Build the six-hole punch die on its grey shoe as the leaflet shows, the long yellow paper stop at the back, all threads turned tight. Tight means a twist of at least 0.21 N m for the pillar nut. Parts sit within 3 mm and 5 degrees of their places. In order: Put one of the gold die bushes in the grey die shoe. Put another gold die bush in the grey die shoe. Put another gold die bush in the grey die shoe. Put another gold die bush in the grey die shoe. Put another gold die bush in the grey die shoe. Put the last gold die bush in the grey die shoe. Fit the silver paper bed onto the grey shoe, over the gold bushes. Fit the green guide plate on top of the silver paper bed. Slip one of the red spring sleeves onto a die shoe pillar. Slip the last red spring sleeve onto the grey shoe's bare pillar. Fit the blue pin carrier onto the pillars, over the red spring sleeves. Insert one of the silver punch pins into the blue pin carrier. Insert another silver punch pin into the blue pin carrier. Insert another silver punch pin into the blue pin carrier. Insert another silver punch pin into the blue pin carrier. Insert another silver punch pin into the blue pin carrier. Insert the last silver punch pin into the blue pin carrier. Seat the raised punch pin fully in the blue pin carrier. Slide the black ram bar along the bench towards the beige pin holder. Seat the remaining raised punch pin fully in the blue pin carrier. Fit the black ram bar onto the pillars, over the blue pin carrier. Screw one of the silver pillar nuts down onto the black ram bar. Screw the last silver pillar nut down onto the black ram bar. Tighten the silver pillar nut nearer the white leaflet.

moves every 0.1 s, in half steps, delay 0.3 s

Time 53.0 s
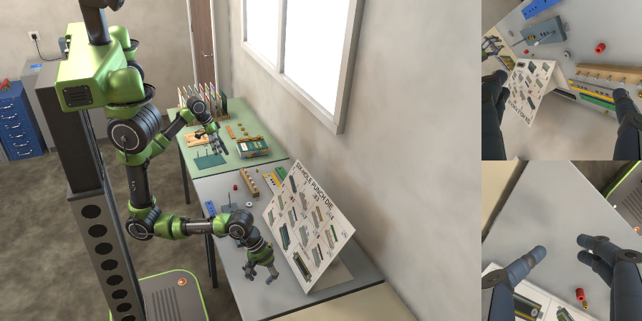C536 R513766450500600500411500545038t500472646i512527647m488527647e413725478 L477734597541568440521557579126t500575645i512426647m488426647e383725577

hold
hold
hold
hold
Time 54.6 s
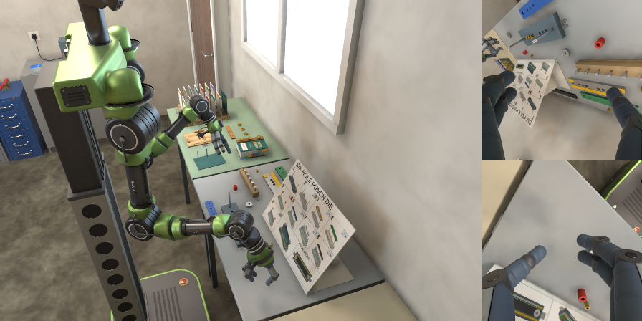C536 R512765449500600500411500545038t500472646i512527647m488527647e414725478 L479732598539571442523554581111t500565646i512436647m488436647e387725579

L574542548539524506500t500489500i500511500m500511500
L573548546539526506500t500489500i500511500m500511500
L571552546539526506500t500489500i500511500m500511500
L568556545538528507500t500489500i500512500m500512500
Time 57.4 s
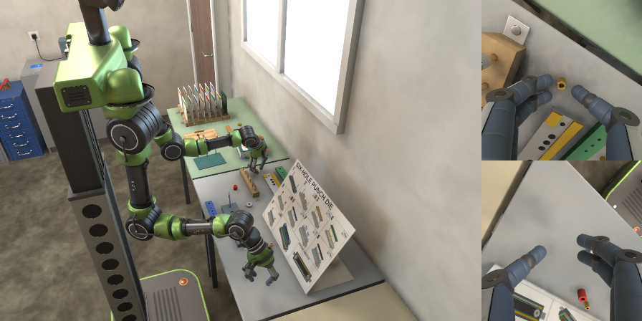C536 R512765449500600500411500545038t500472646i512527647m488527647e414725478 L517778623500600500572500569022t500520645i512481646m488481646e420720589

Lt500501501
hold
Lt500498501i500504499m500497500
Li500504499
hold
Lt500498500i500503499m500497500
Lt500497500i500503499m500497500
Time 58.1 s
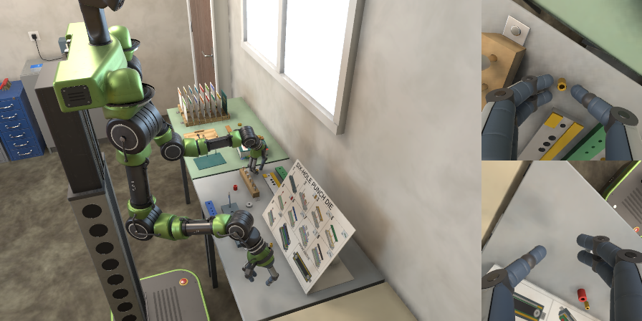C536 R512765449500600500411500545038t500472646i512527647m488527647e414725478 L517778623500600500572500569022t500520646i512482646m488481646e420720589

Lm500497500
Lt500497500i500503499m500497500
Lt500497500m500497501
Lt500497500i500502500m500497501
Lt500496499i500502500m500497500
Li500502500
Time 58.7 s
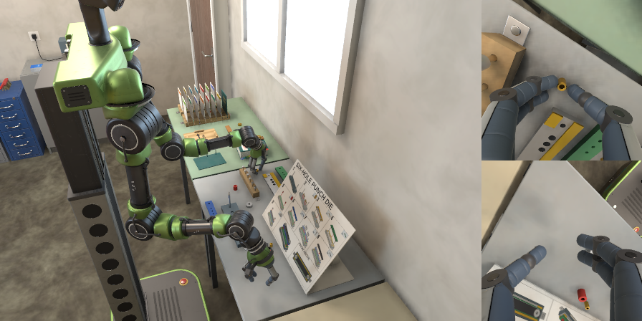C536 R512765449500600500411500545038t500472646i512527647m488527647e414725478 L517778623500600500572500569017t500516646i512487644m488476646e420720589

Lt500496499m500498500
Lt500496499i500503499m500497500
Lm500497500
L500496500t500496499
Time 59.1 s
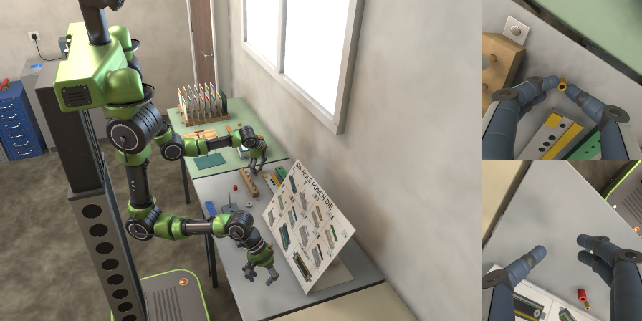C536 R512765449500600500411500545038t500472646i512527647m488527647e414725478 L517778623500600500572500569015t500513646i512488645m488473647e420720589

L499478498m500497500
L500456496
L500438481
L503428463
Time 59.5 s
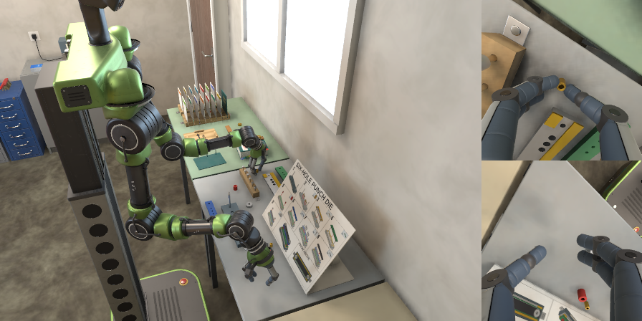C536 R512765449500600500411500545038t500472646i512527647m488527647e414725478 L517778623500600500572500569015t500511646i512488645m488470647e420720589

L501430433
L499438407
L493452382
L485464370
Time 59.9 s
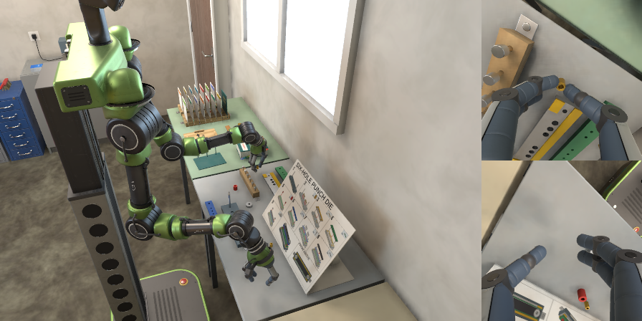C536 R512765449500600500411500545038t500472646i512527647m488527647e414725478 L517769620500600500572500569015t500510646i512488645m488468647e420720588

L478476363
L473484361
L468490362
L464496362
